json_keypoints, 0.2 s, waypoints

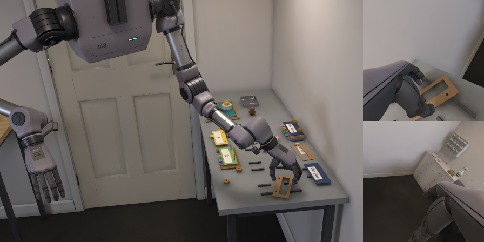R 304 -370 1028, 0 0 -100, 100 0 0, 96, tips 15 -12 123, 26 105 124, 5 106 125, -16 106 122, -40 102 103. L 527 389 842, 0 0 -100, -80 -60 0, 56, tips 15 -11 124, 24 -82 125, 5 -82 125, -11 -40 66, -27 -37 60. Base. Camera 1374 -513 1709, -78 45 -45, 53 84 -8
{"right": {"points": [304.2, -370.3, 1148.3, 246.3, -370.4, 1028.3, 362.3, -370.4, 1028.4], "thumb": [15.0, -12.1, 123.1], "index": [25.9, 105.4, 124.4], "middle": [5.0, 106.3, 125.3], "ring": [-16.1, 106.2, 121.7], "little": [-39.7, 102.0, 103.2]}, "left": {"points": [527.9, 389.5, 962.4, 497.1, 366.3, 842.6, 557.8, 412.0, 842.2], "thumb": [14.9, -11.4, 124.4], "index": [23.7, -82.4, 125.4], "middle": [5.0, -82.1, 125.0], "ring": [-11.3, -39.9, 66.3], "little": [-27.0, -37.3, 60.0]}, "base": [0.0, 0.0, 0.000]}

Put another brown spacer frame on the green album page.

{"right": {"points": [304.2, -370.1, 1148.2, 246.2, -370.1, 1028.2, 362.2, -370.1, 1028.3]}, "left": {"points": [526.2, 389.2, 951.4, 495.6, 366.1, 831.5, 556.6, 411.8, 831.3], "thumb": [14.8, -11.2, 124.4], "index": [23.8, -82.8, 125.3], "middle": [5.0, -82.0, 125.0], "ring": [-11.3, -39.9, 66.5], "little": [-27.0, -37.2, 60.2]}, "base": [0.0, -0.1, 0.000]}
